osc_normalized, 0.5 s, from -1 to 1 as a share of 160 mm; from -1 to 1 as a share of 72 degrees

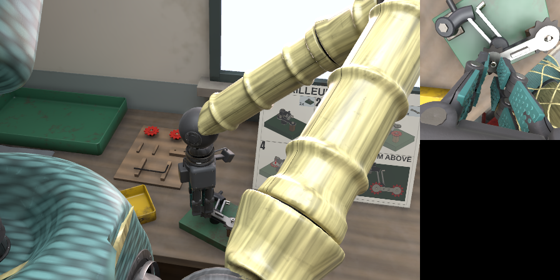R 565 -111 97, 0 0 -100, -93 -36 0, 15. Camera -182 -251 897, 77 12 -62, 15 -99 -1

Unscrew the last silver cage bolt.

[0.081, -0.018, 0.002, -0.004, -0.002, -0.807, 0.74]
